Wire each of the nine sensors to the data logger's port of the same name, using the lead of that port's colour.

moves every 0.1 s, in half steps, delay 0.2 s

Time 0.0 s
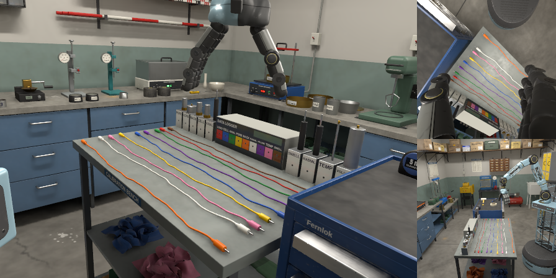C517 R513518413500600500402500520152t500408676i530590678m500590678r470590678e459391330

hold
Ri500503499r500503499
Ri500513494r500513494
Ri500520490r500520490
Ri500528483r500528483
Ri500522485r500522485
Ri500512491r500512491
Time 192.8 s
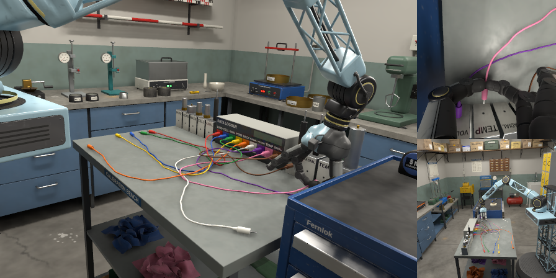C517 R573589451479597509433479571000t500486658i530610669m500507661r470610668e508451398

R516494514
R520492518
R518494516
R512500513
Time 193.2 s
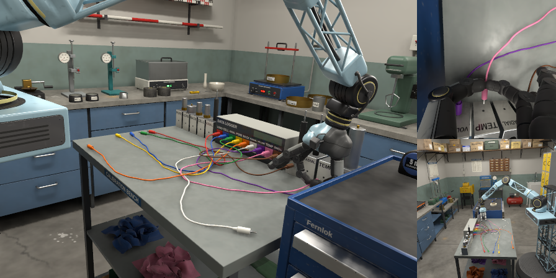C517 R575588453479597509433479571000t500486658i530610669m500507661r470610668e509453399

R507508511
R507510507
R507506507
R505504505
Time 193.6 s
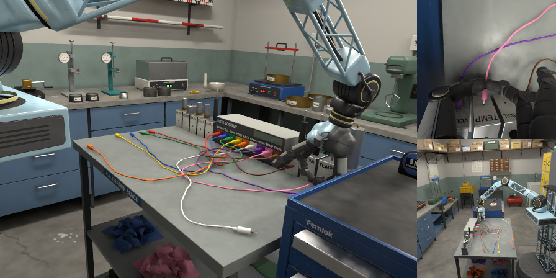C517 R577589456479597509433479571000t500486658i530610669m500507661r470610668e510455401

R505502505502500498500
R502500504509500491500
R502496504516498482500
R502492502519498477500
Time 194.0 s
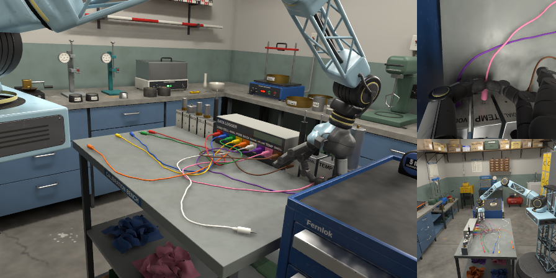C517 R578589457481598510433480571000t500487658i530610669m500508661r470610668e510455401

R501490506519498477500
R500494504514500486500
R500496502
hold
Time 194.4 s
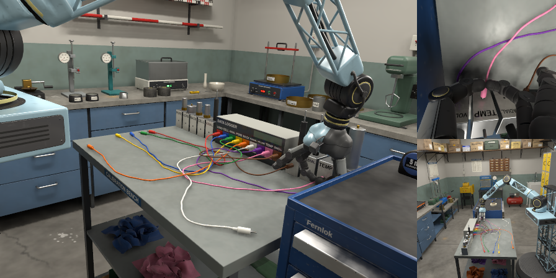C517 R579588458495598522429482568000t500486660i530610669m500508661r470610668e507448392

hold
hold
hold
R504498502
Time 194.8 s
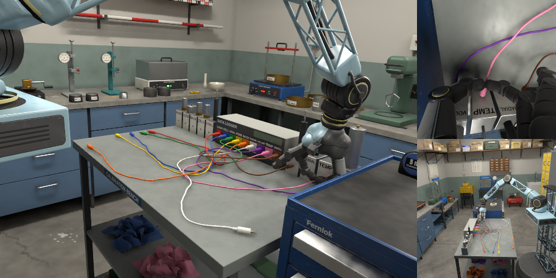C517 R579588458496597523429481568000t500485660i530610669m500508661r470610668e507448392

R507498505
R509498507
R509498509
R511498509
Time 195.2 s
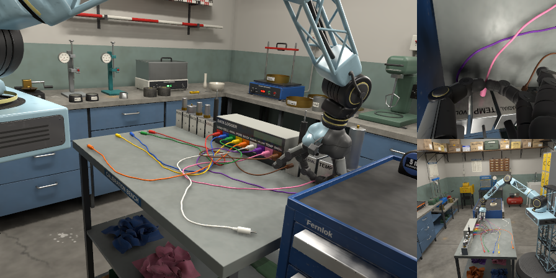C517 R579588458496597523429481568000t500485660i530610669m500508661r470610668e507449392

R511498511
R511498511
R514498512500498498500
hold
